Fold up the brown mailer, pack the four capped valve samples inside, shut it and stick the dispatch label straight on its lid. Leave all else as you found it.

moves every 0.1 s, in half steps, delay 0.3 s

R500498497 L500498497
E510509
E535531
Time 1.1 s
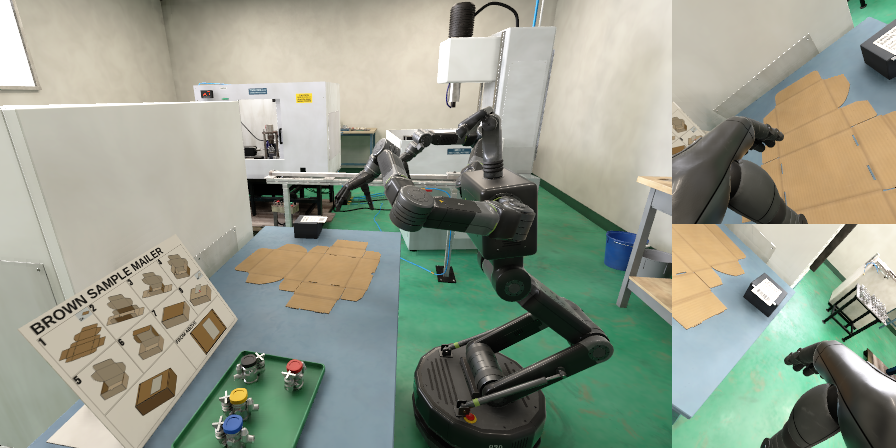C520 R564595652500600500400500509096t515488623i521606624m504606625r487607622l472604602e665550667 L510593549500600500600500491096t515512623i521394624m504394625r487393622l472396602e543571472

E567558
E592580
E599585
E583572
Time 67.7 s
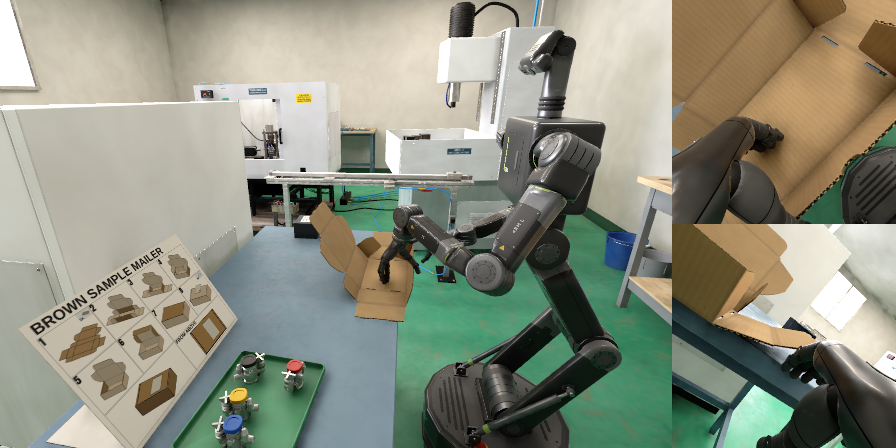C520 R574654585441580512422440516078t515500624i522593626m504592626r488594622l472595607e693604593 L548643515540591489583459462096t515508622i521394624m504396625r487393622l472396602e587606445

R486448466500496498500
R480452459 Lt500500501
R476458456498502502500i500502499m500499500
R469464455497504505500
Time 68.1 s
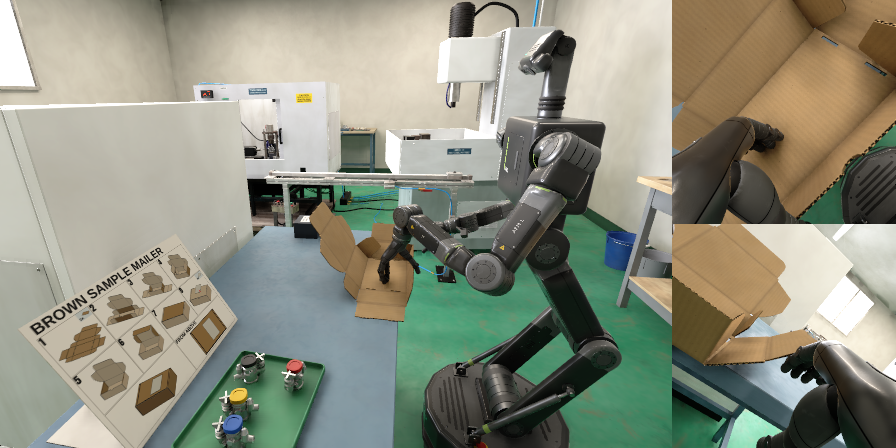C520 R573641579442581509420441512078t515500624i521592626m504594625r488594622l472595607e691602602 L548643515540591489583459462096t515508622i521394624m504396625r487393622l472396602e587606445

R465470454497506505500e477534453
R463476452497510507500i500502500
R465484454498518513500
R468492457501522518500 Lt500497501
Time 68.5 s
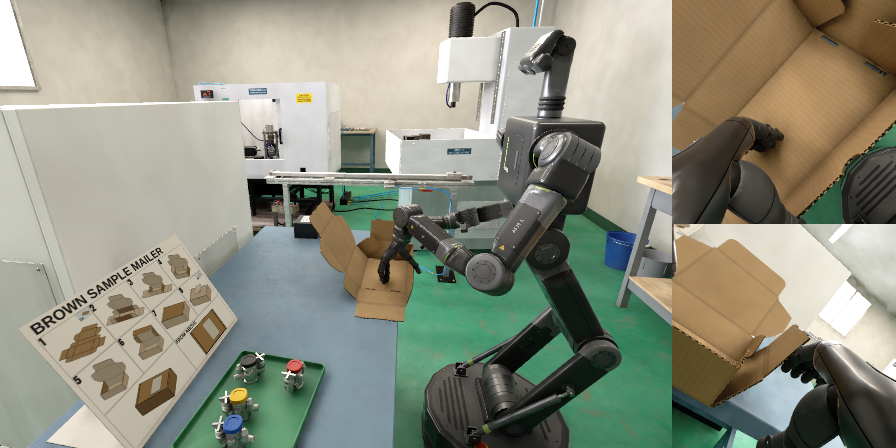C520 R567633570440579509422439516079t515500624i521593625m504594625r488594622l472595607e685607597 L548643515540591489583459462096t515511623i521394624m504396625r487393622l472396602e587607445

R470496459504516520500e483520428 Lt500497500
R471496463506504519500e472514483
R473498473505486515500e475504529 Lm501475494
R478500482502470510500t501501500i500499500 Lt500498501m500475494
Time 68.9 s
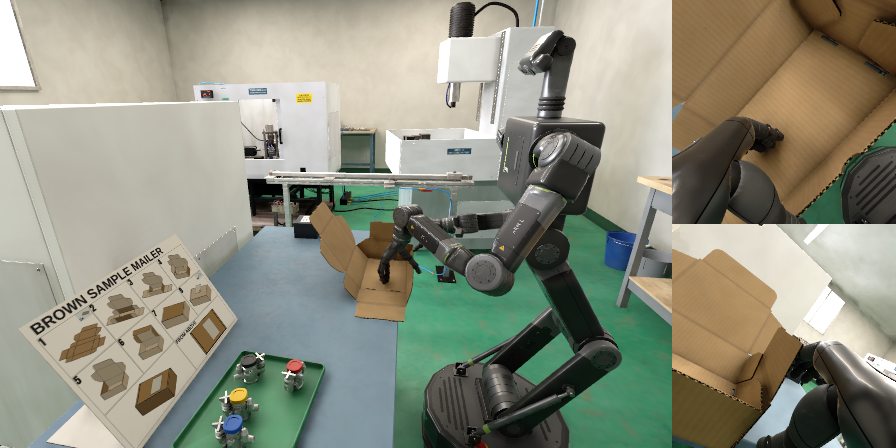C520 R561630561432571518433430525079t515500624i521594625m504593625r488594622l472595607e681614578 L548643515540591489583459462096t516510623i521394624m505396624r487393622l472396602e587607445

R484500489500462500500 Lt500501501
R488500492499462492500t503505501e483484584 Lt500503501
R488500492498460490500t504506501e470478599 Lt500503500
R488502492500462488500e458472603 Lt500502499m502476495
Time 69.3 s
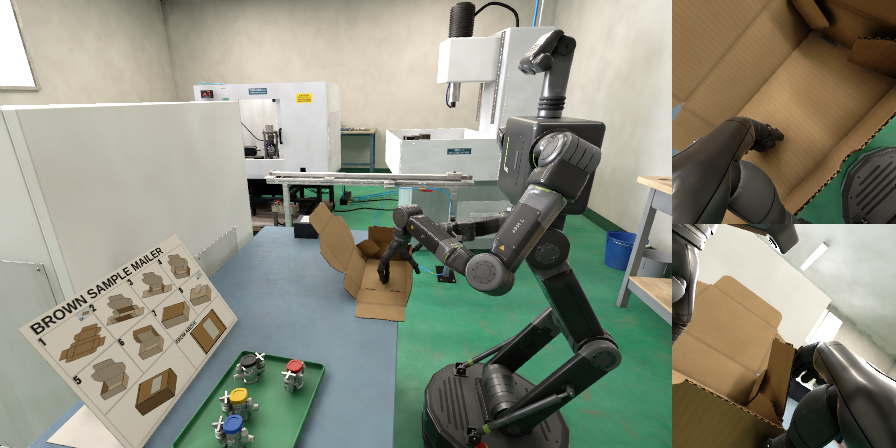C520 R557630556425566507435425512082t513497624i520594625m504593625r488594622l472595607e677613588 L548643515540591489583459462096t515508623i521394624m504396624r487393622l472396602e587606445

R484502491503468481500t504507501i503500501
R482504489505472473500t503507501 Lt500499500
R482506489506478466500t502508501 Lt501498501m502477495
R484508493506484468500
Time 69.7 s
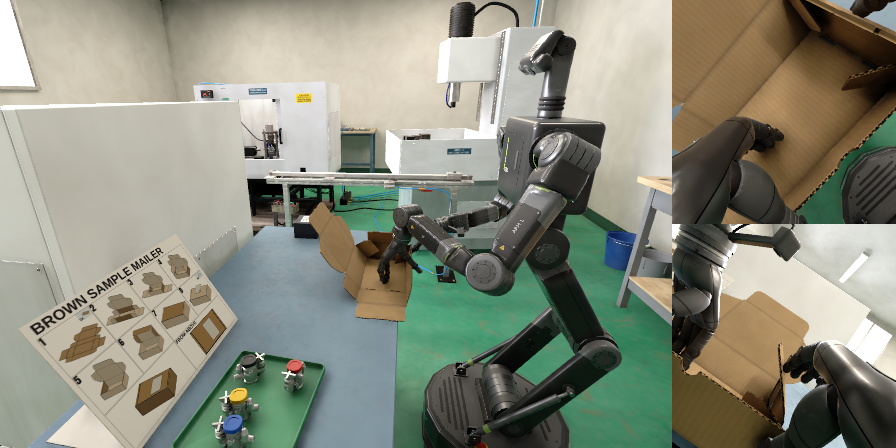C520 R555631554432573489427432495081t515497624i520594625m504593625r488594622l472595607e668608608 L548643515540591489583459462096t515514622i521394624m503395624r487393622l472396602e587607445

R489508494505490475500t501509501 Lt500496502
R491506498505496481500i501499500 Lm503478496
R491506498505500485500t501508501 Lt499497501
R490504492503500485500e450482517
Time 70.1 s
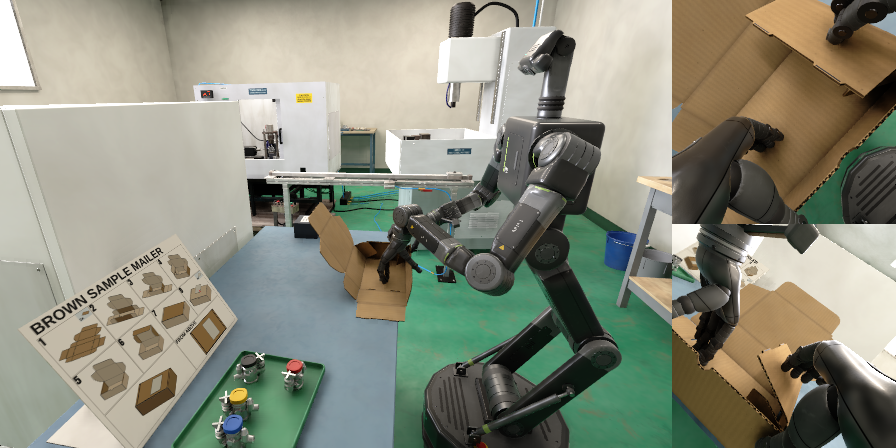C520 R554632553450585486416448483080t516499624i522594626m504593625r488594622l472595607e652601621 L548643515540591489583459462096t516513623i521394624m503395624r487393622l472396602e587607445

R490504488503500483500t500507501e410448543 Lt499498500m503479496
R490506500503502485500i500499500e404430550 Lt499498500
R491506508i500498500e443450531
R495506507t499507501e482482511 Lt499500500
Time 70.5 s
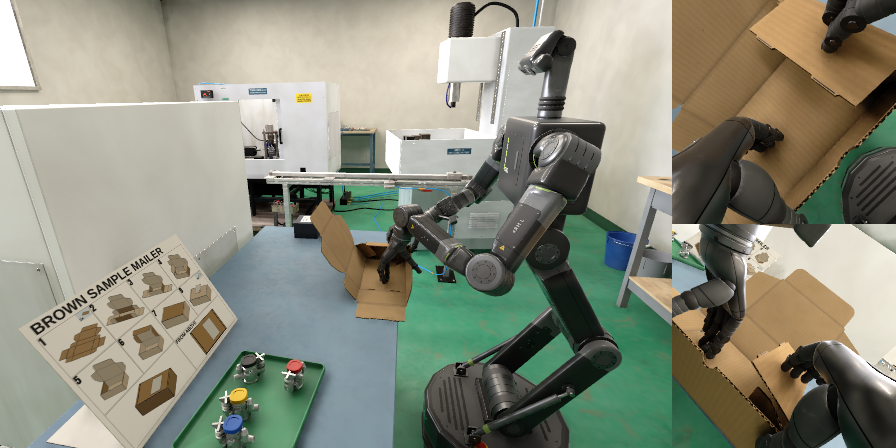C520 R553633551458590488411457482078t516500624i521594626m504593625r488594622l472595607e640596626 L548642515540591489583459462096t516512623i521394624m504394625r487393622l472396602e587607445

hold
Ri499497500m499500500 Lt500501500
Rt497506500 Lt500501500
Ri499496500 Lt500501500
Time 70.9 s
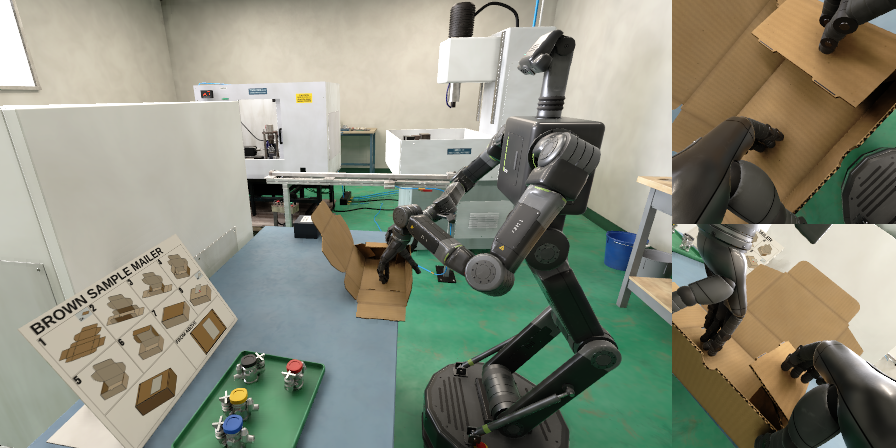C520 R553633552461591489410459483078t517501625i522595625m504594625r488594622l472595607e633590630 L547643515540591489583460462096t515511623i521394624m504395625r487393622l472396602e587607445

Rt497505500m500499501 Lm502480496
Rt496505500i499496501
Ri499496501 L505518495
Ri499496501 L503504495496504489500
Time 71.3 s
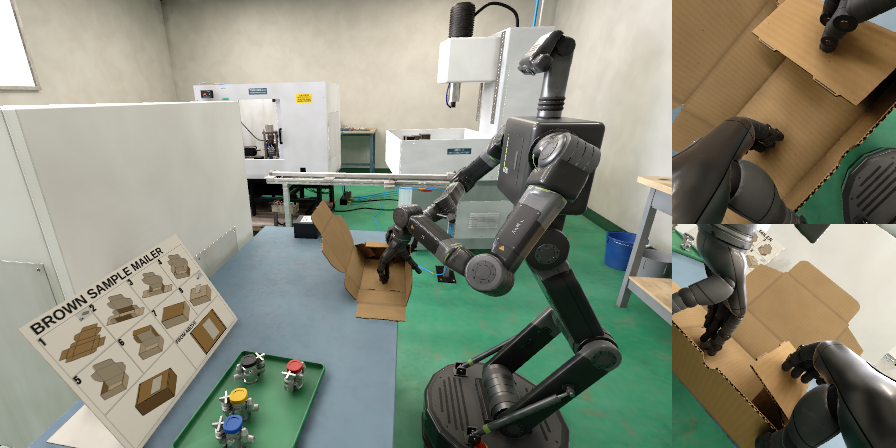C520 R553633552461591489410459483078t517501625i521594625m504594625r488594622l472595607e633590630 L548642515540591489583459462096t515513623i521394624m504395625r487393622l472396602e587607445

Rt496504500 L499474496
Rm501498500 L498436498m501485497
L496406501m499505501
R504504499502500498500t498502500i501496500 L496396503502500500500t500499500i500501500m498516503r500501500l500501501e450462503
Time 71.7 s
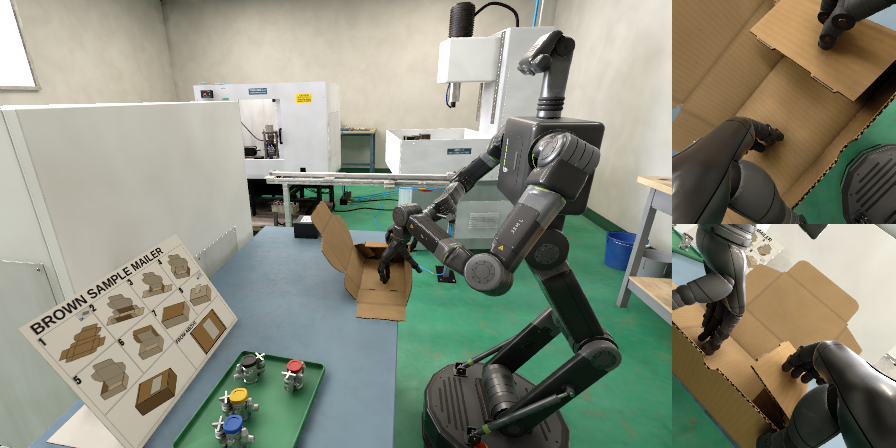C520 R552633553461591489410459483077t515503625i520594625m503595626r488594622l472595607e633590630 L548640514542590487581456462096t515512623i521394624m506379623r487393622l472396602e586606445

Rm501497500 L481402510504500511500t500498501m498516504r500503500l500502501e435442488
Rt498501500 L461412517506500523500t500487503i500508502m499515502r500506500l500504502e439442491
R502504500 L448418526508500531500t500495501i500504501m500507501r500503500l500501501e454456506
Rt499500500m500497500 L446420528510498533500t500497501i500504501m500504500r500503500l500501501e464466517
